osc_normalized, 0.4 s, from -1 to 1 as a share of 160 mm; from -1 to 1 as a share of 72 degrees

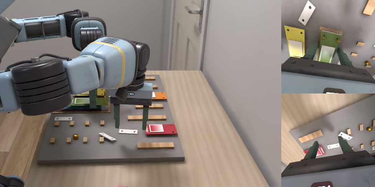R 562 -162 883, -1 0 -100, -99 17 1, 65. L 457 60 852, 0 0 -100, -5 -100 0, 65. Base. Camera 473 -1041 1410, 12 89 -44, 99 -12 3

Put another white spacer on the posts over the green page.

[-0.001, 0.115, -0.044, 0.000, 0.000, 0.000, -0.18, 0.003, 0.075, 0.130, 0.000, 0.000, 0.000, -0.18, 0.000, 0.000, 0.000]
